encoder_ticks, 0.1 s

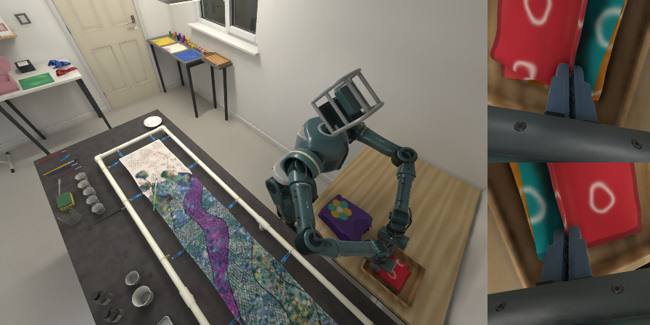R joints 80 50 -95 97 -107 50 -37, 555 -192 843, 41 27 -87, 91 -7 41, 3. L joints 92 0 -114 70 82 -46 -19, 562 -98 840, 37 -28 -89, -91 6 -40, 3. Torso joints 353. Base. Camera 248 -818 1830, -44 47 -76, 70 71 3
2960,2619,962,3155,826,2614,1632,3,3095,2051,754,2847,2975,1527,1833,3,353,0,0,2048

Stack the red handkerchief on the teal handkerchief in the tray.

2959,2619,961,3157,822,2617,1639,2,3094,2051,754,2847,2979,1522,1830,0,353,0,0,2048
